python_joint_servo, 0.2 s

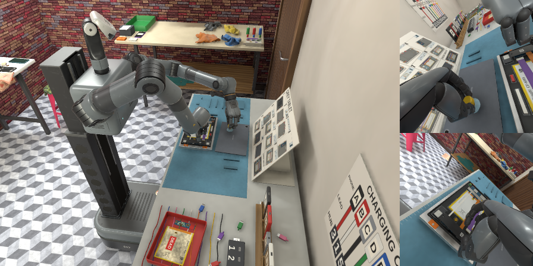R joints 125 28 -143 111 45 17 53, 449 50 60, 3 -10 -99, -10 99 -11, 12, tips 18 27 108, 26 66 109, 6 44 75, -13 40 67. L joints 38 55 -37 98 86 -61 -31, 602 178 59, 1 -5 -100, -43 90 -4, 14, tips 17 -29 124, 25 -59 125, 6 -58 124, -14 -43 56. Torso joints 619. Base. Camera 608 -926 950, -12 75 -65, 99 14 -1
right.servo_j([2.175, 0.488, -2.500, 1.943, 0.782, 0.300, 0.930])
right.gripper.move(0.012)
right.move_thumb(0.018, 0.027, 0.108)
right.move_index(0.026, 0.066, 0.109)
right.move_middle(0.006, 0.044, 0.075)
right.move_ring(-0.013, 0.040, 0.067)
left.servo_j([0.657, 0.964, -0.643, 1.705, 1.498, -1.067, -0.532])
left.gripper.move(0.014)
left.move_thumb(0.017, -0.029, 0.124)
left.move_index(0.025, -0.059, 0.125)
left.move_middle(0.006, -0.058, 0.124)
left.move_ring(-0.014, -0.043, 0.056)
torso.move(0.619)
base.move(0.000, 0.000, 0.000)

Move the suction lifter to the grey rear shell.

right.servo_j([2.127, 0.467, -2.478, 1.920, 0.798, 0.281, 0.886])
right.gripper.move(0.011)
right.move_thumb(0.017, 0.027, 0.108)
right.move_middle(0.006, 0.044, 0.076)
left.servo_j([0.656, 0.963, -0.644, 1.703, 1.497, -1.066, -0.533])
left.gripper.move(0.000)
left.move_thumb(0.022, -0.063, 0.109)
left.move_index(0.023, -0.038, 0.116)
left.move_middle(0.006, -0.044, 0.117)
torso.move(0.620)
